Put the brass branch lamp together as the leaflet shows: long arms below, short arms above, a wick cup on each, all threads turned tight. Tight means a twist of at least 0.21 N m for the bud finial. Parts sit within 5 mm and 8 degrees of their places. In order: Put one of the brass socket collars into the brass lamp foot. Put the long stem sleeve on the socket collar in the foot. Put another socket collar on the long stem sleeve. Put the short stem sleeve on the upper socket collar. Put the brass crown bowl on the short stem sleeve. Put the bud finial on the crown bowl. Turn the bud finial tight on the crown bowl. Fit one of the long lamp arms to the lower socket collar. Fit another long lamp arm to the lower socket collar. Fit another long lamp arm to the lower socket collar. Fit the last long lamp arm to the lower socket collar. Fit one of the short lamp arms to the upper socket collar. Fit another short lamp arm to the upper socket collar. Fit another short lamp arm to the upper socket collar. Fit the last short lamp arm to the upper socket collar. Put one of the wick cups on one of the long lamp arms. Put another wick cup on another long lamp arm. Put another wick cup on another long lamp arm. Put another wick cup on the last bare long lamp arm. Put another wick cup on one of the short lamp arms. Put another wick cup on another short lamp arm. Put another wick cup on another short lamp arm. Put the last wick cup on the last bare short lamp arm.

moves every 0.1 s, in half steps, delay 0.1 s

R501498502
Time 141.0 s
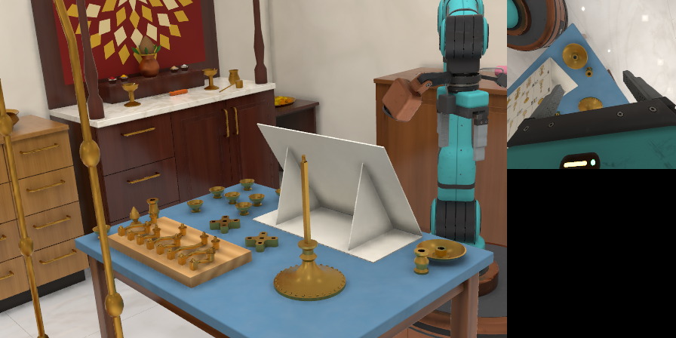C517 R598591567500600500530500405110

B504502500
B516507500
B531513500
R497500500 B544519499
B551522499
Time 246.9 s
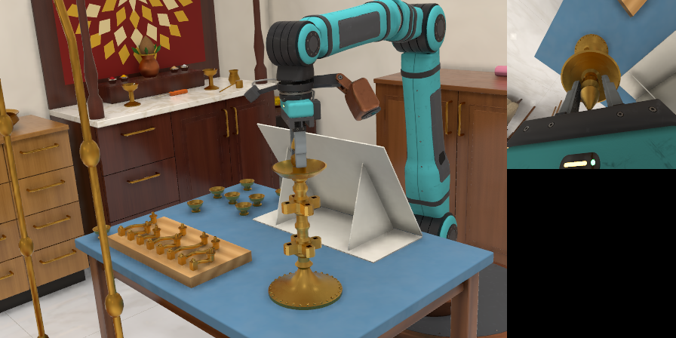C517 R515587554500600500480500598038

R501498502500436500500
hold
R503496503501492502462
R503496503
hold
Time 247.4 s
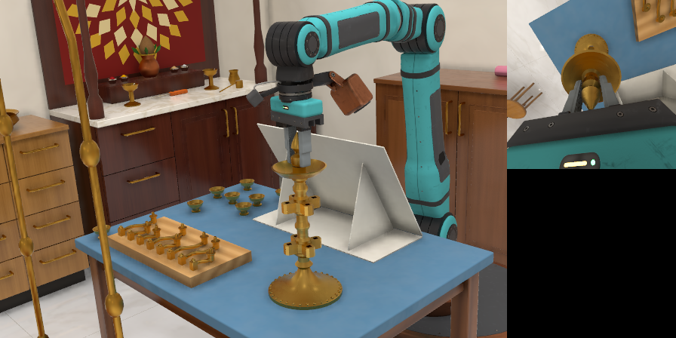C517 R515587554500600500445500584031

R501496504500500500500
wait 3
R501496504500546500500
R501496504500590500500
R501498504500630500500
R500498506500646500500
R501498507500652500500
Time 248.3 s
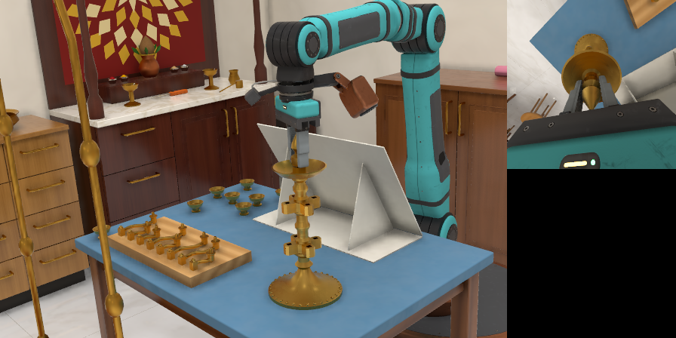C517 R515587554500600500475500597029

R501498507500654500500
R501498507500656500500
R502498506500656500500
R502498506500656500500
R502498506500656500500
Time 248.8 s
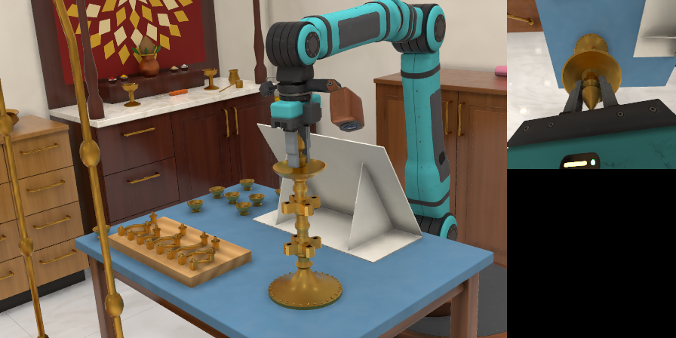C517 R515587554500600500560500580029

R502498506500656500500
R502498506500656500500
R502498506500654500500
R502498506502654499500
R502498506502654499500
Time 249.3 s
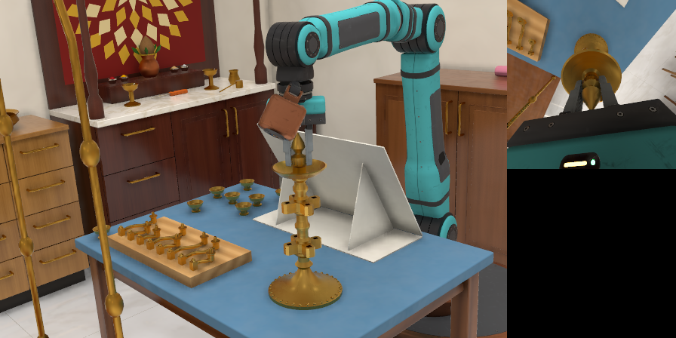C517 R515587554500600499598500481029

R502498506502656499500
R502498506502656499500
R502498506500656500500
R502498506500656500500
R502498506500656500500
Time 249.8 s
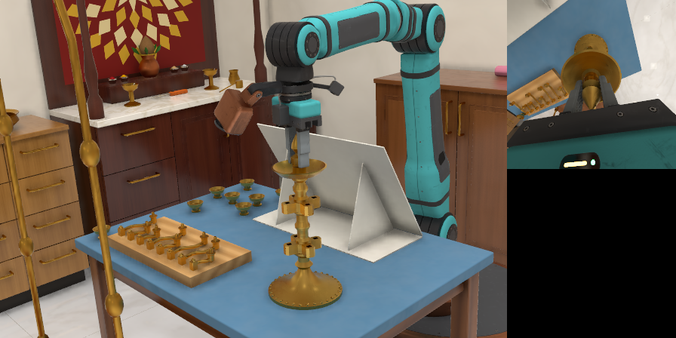C517 R514588554500600500536500407029

R504498505502656499500
R504498505502654499500
R504498505502654499500
R504498505502654499500
R501498504502656499500
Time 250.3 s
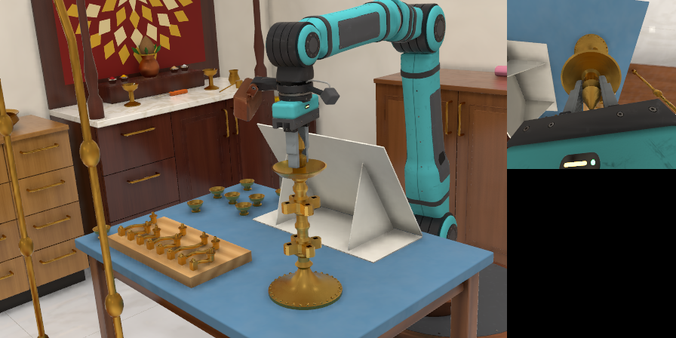C517 R514588554500600500440499420029

R501498504502656499500
R501498504500656500500
R501498504500648500500
R501498504499608498500
R501498504499564498510
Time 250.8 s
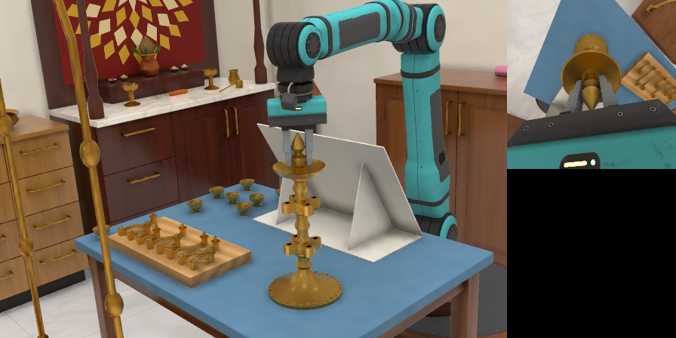C517 R515588554499600500400499508029

hold
hold
hold
hold
R501496502500500500500
hold
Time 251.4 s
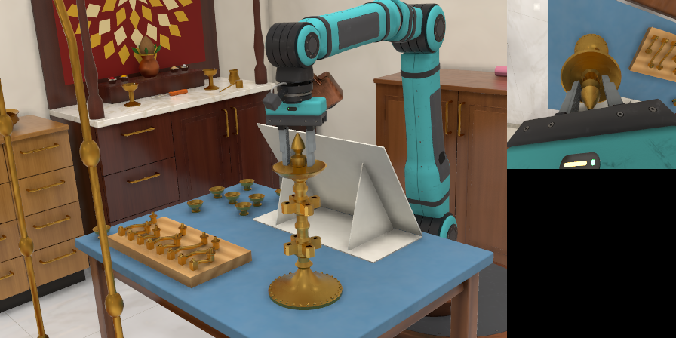C517 R515588554500600500407500535039

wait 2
R503498503500456500500
R503498503500410500500
R503498503500370500500
R503496503500354500500
R501496502498350501500
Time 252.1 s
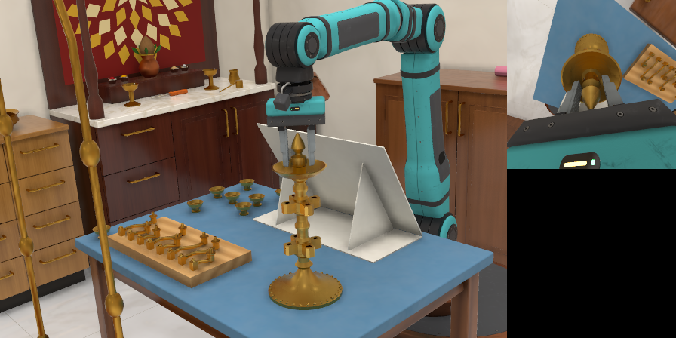C517 R515588554500600500400500503039

R501496502498348501500
R501498502498346501500
R503498503498346501500
R503498503498346501500
R503496503498348501500
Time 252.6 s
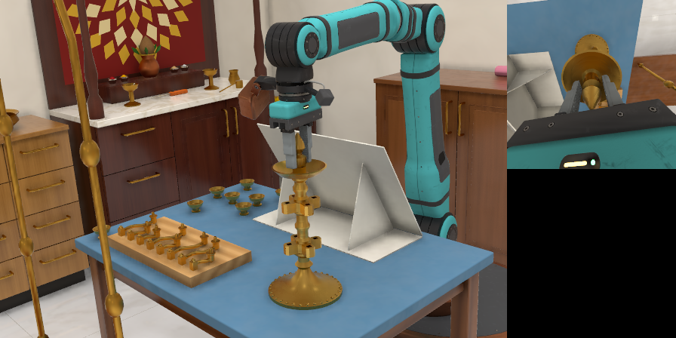C517 R515588554501600500444500417039

R501496504498348501500
R500496503498348501500
R500498503498346501500
R501498502500346500500
R503498503500346500500
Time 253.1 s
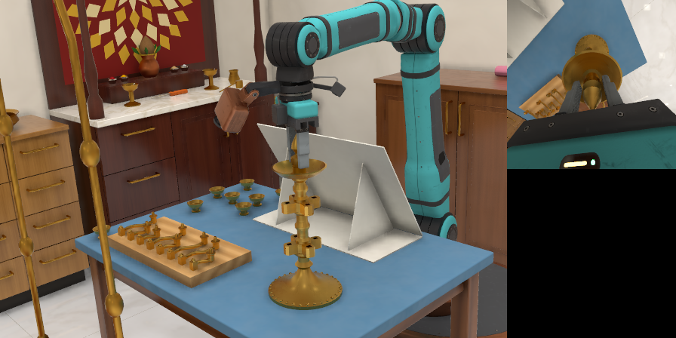C517 R515588554500600500540500408039

R503498503500348500500
R503496503498348501500
R501496502497348500500
R501496502499346498500
R500498503500346500500
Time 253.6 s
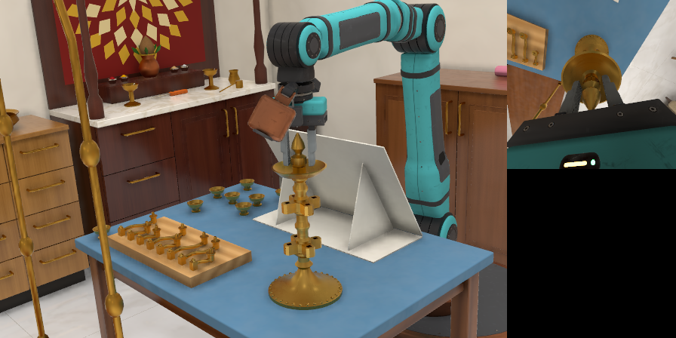C517 R515588554500600500599500485039

R500498503500346500500
R501498504500346500500
R503496503500348500500
R501496502502348499500
R501496502502348499500
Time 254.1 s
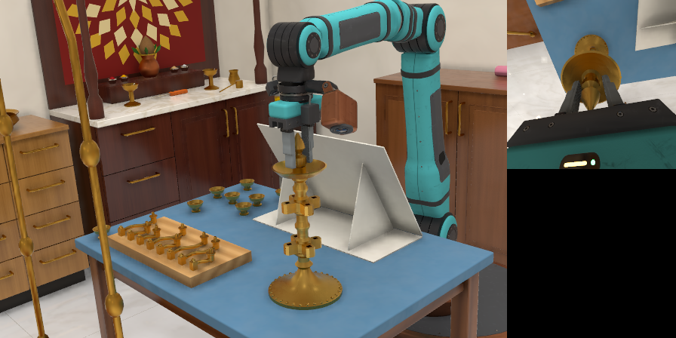C517 R515588554499600500565500576039

R501498502502346499500
R501498502500346500500
R501498502500354500500
R501496502500392500500
R501498502500436500500
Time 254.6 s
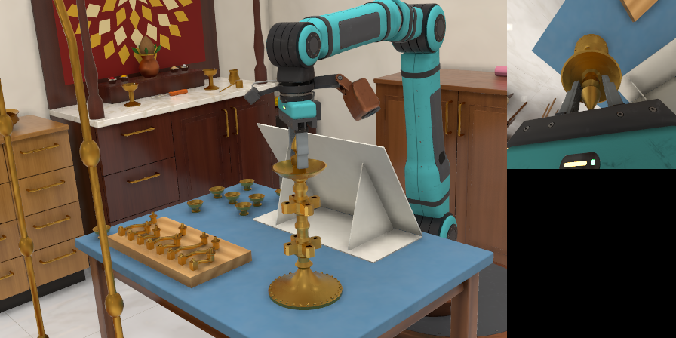C517 R515588554500600500471500596039

hold
R503498503500492500461
hold
hold
hold
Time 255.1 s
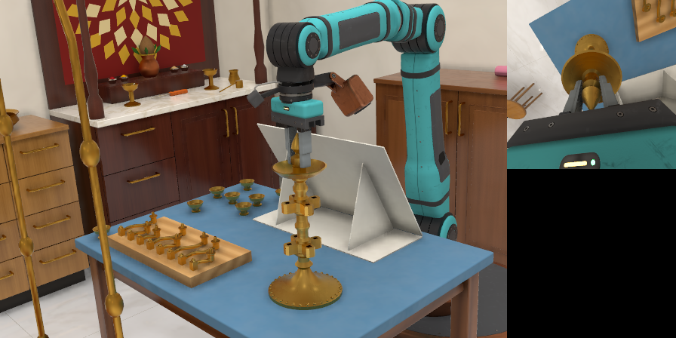C517 R515588554500600500445500584029

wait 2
R501496504500544500500
R501496504500586500500
R503496503500626500500
R503496503500642500500
R503496503500648500500
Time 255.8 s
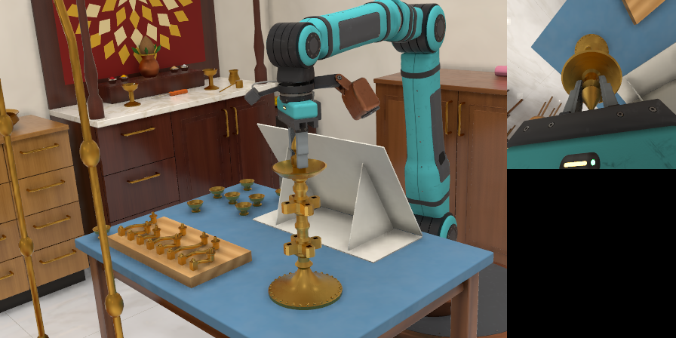C517 R515588554500600500475500597029

R503496503500650500500
R504496505500650500500
R504496505500650500500
R504496505500650500500
R504496505500650500500
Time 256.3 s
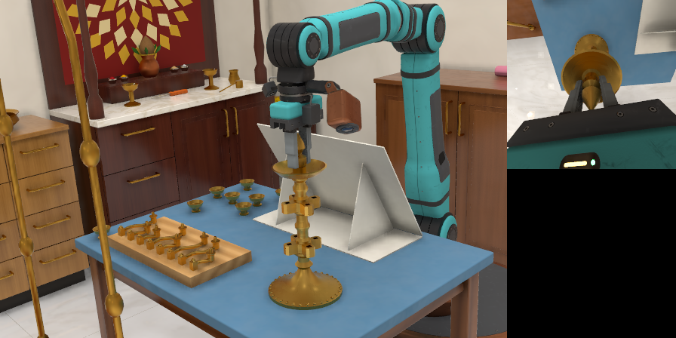C517 R515588554500600500566500575029

R504496505500650500500
R504496505500650500500
R504496505500650500500
R504496505500650500500
R504496505500650500500
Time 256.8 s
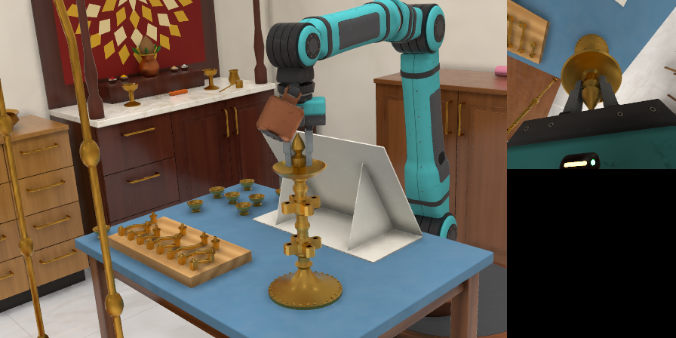C517 R515588554500600500598500478029

R504496505500650500500
R504498505500650500500
R505498503500650500500
R505498503500650500500
R505498503500650500500
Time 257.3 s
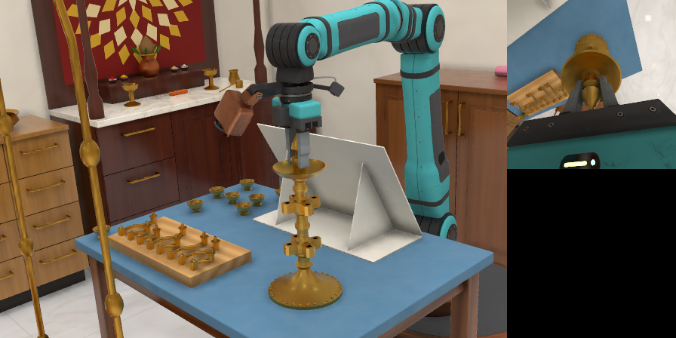C517 R514588554500600500536500407029

R505498503500650500500
R504498502500650500500
R504498502500650500500
R504498502500650500500
R504498502500650500500
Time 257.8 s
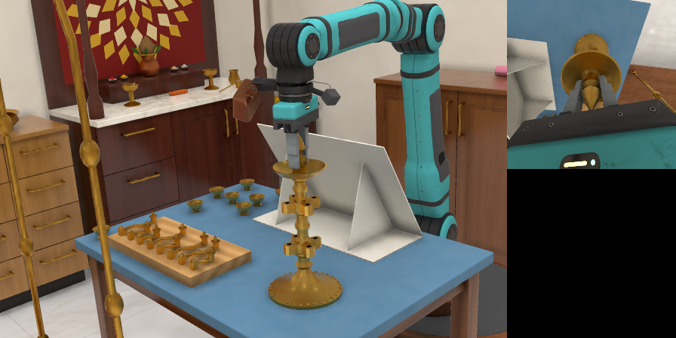C517 R514588554500600500451500413029

R504498502500644500500
R504498502499608498500
hold
hold
hold
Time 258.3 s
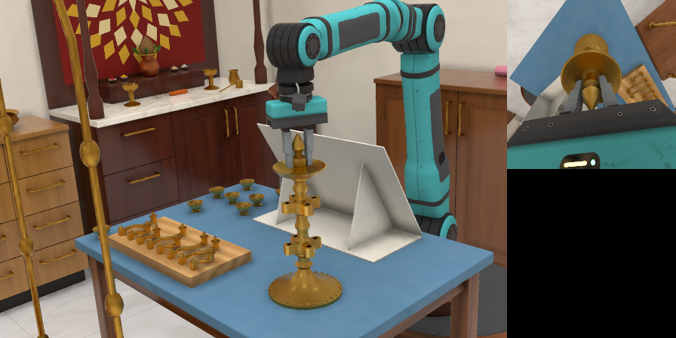C517 R515588554500600500402500478029

hold
R504496502500502500500
hold
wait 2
R503496503500546500500
R503496503500584500500
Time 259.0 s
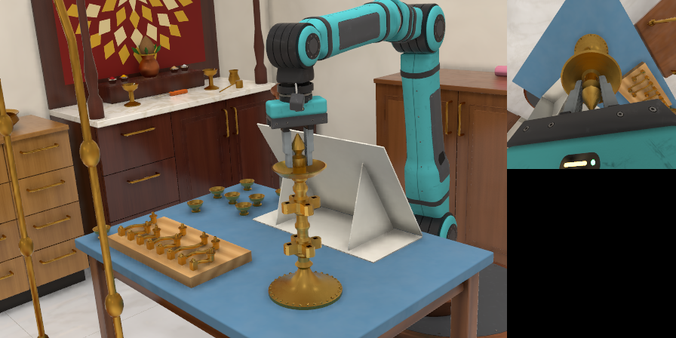C517 R515588554500600500402500481029

R503496503500586500500
R503496503500558500500
hold
hold
R501496502500504500500
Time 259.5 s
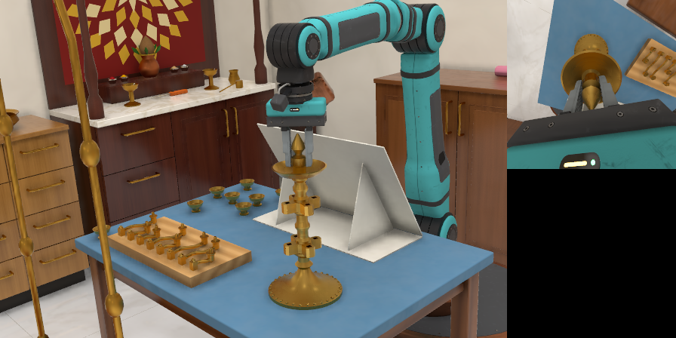C517 R515588554500600500402500520029

hold
hold
R501496502500500500510
hold
R503498503
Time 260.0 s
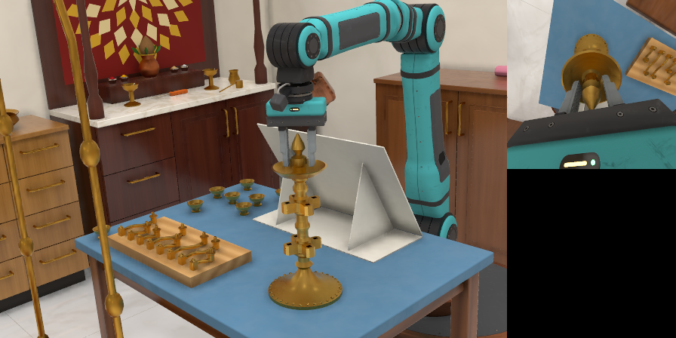C517 R515588554500600500402500521039

hold
hold
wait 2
R501496502500456500500
R501496502500410500500
R501496502500368500500
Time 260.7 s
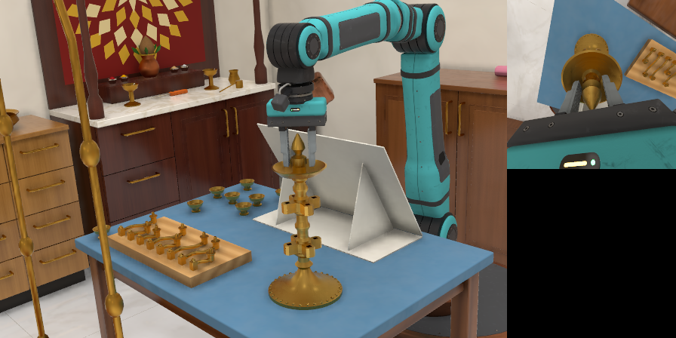C517 R515588554500600500401500513039

R500498503500350500500
R500498503500346500500
R500498503500352500500
R501498502498390501500
R503496503498434501500
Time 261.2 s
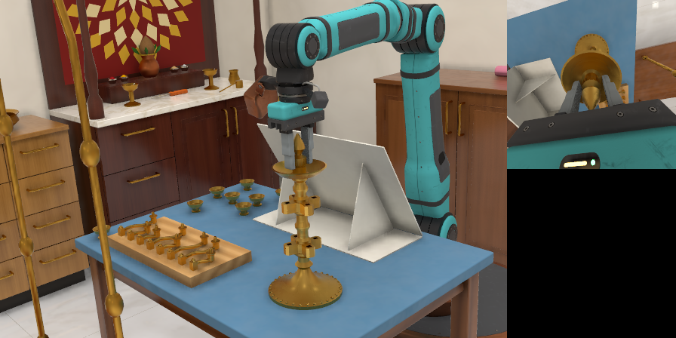C517 R515588554500600501432501427039

R503496503
R503496503500490500461
hold
hold
hold
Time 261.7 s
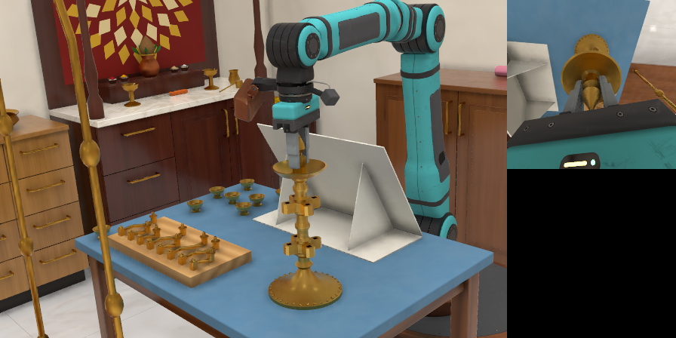C517 R515588554500600500448500415029

hold
hold
R501498502500546500500
R500498503500586500500
R500498503500588500500
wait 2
R503498503500508500500
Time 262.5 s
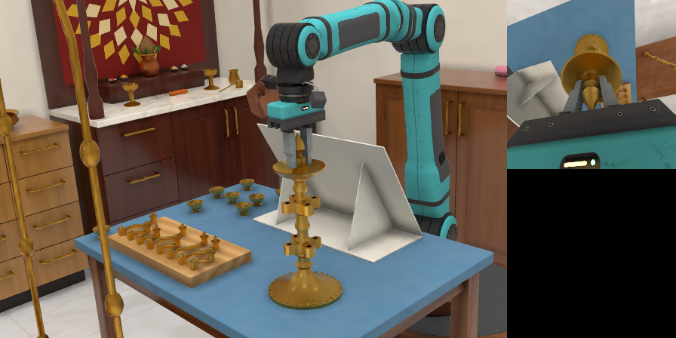C517 R515588554500600500420500440029

hold
hold
hold
R503498503500500500510
R500498503500500500509
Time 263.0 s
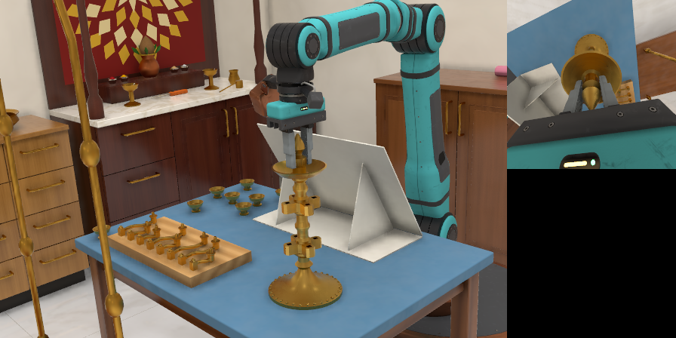C517 R515588554500600500418500443030

hold
R500496503
hold
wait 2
R503498503500454500500
R503498503500408500500
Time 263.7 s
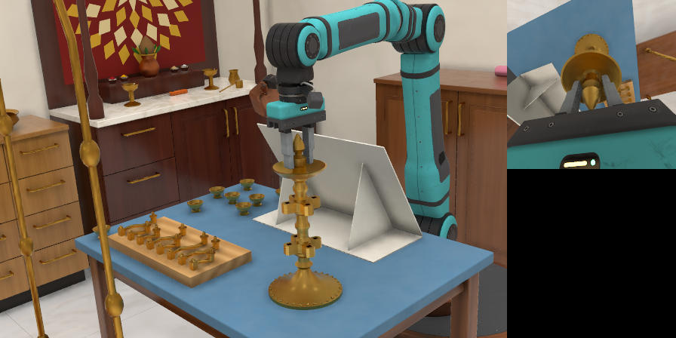C517 R515588554500600500418500443038

R503498503500368500500
R501498502498352501500
R501496502498346501500
R501496502497352500500
R503496503500388500500
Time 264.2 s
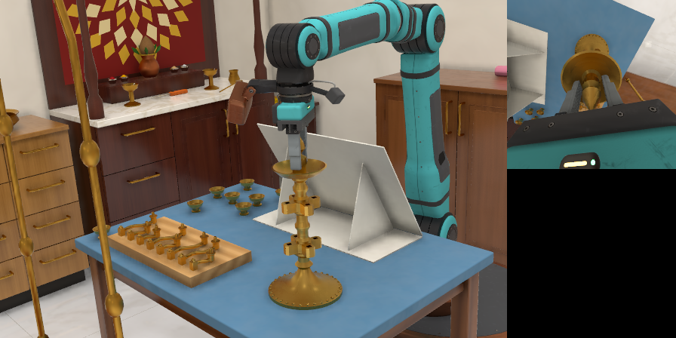C517 R515588554500600500478500402038

hold
hold
R501498504498492501462
hold
hold
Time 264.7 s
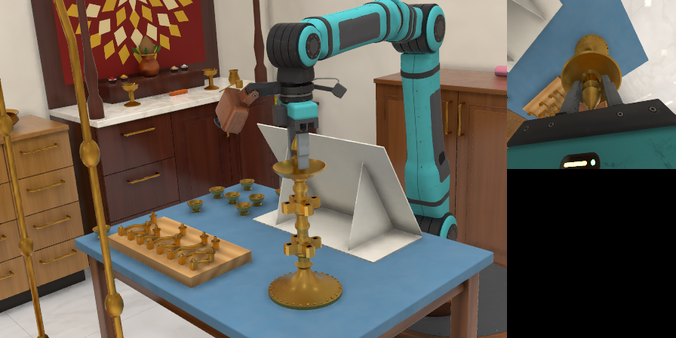C517 R515588554500600501527501404036

hold
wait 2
R500496503500546500500
R500496503500592500500
R500496503500634500500
R500496503500642500500
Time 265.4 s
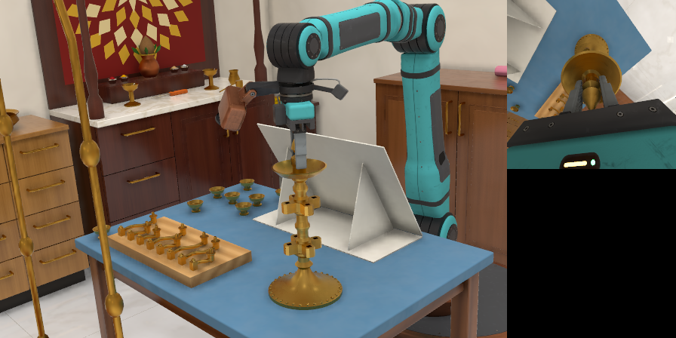C517 R515588554500600500503500400029

R500496503500610500500
R501496504500566500500
R501496504500530500500
hold
hold
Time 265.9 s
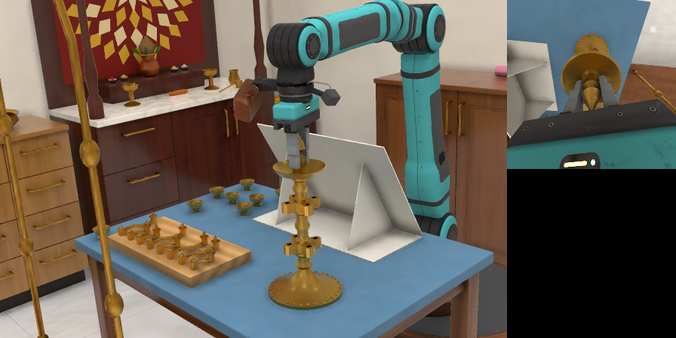C517 R515588554500600500449500414029

hold
R501496504500502500510
R501496504500500500509
hold
hold
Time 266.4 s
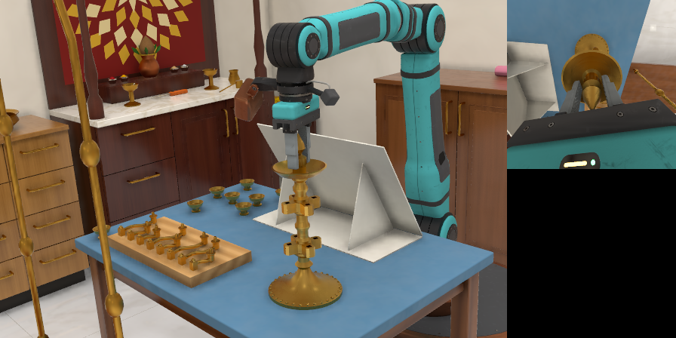C517 R515588554500600500447500415038

hold
hold
R500498503500456500500
R500498503500410500500
R501498502500368500500
R501498502499350498500
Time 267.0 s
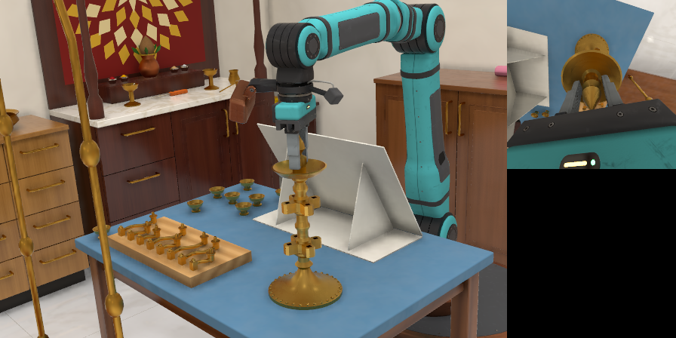C517 R515588554500600501470501405038

R503496503499346498500
R503496503497352500500
R503496503498390501500
R503498503498434501500
hold
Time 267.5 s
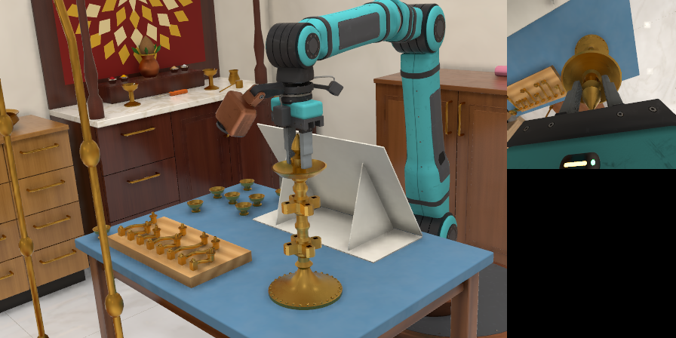C517 R515588554500600500557500418038

R500498503500490500462
hold
hold
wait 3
R501496502500548500500
R501496502500594500500
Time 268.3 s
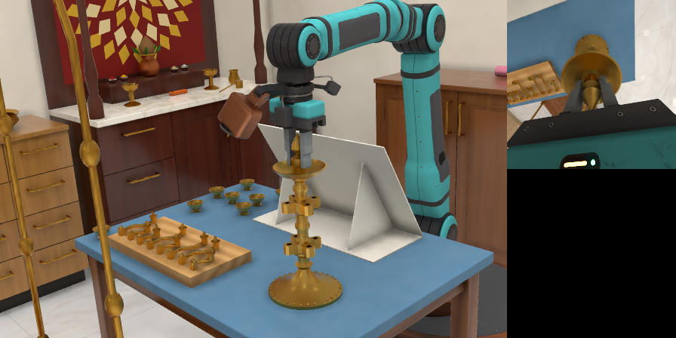C517 R515588554500600500564500423029

R501496502500634500500
R500496503500642500500
R500496503500610500500
hold
hold
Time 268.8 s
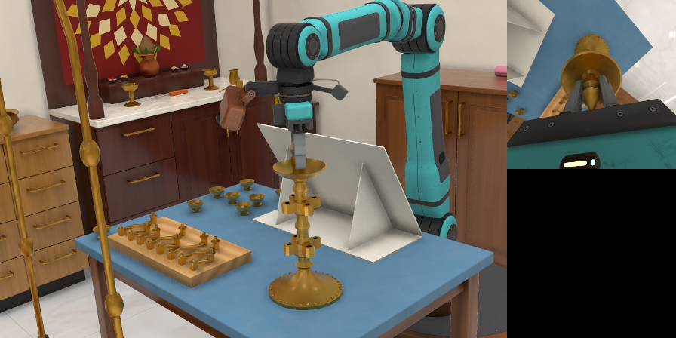C517 R515588554500600500506500400029

hold
hold
hold
R500496503500502500510
R500496503500502500509
